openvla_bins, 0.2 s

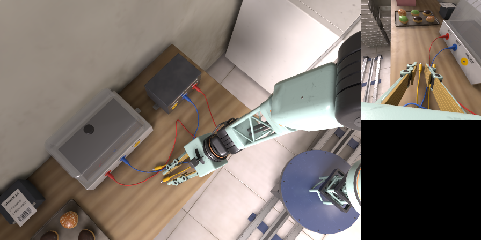R -34 215 1013, -59 49 64, -46 -86 24, 28. Camera 1085, 0 -26 -97

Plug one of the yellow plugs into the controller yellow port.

125 133 139 128 128 128 41
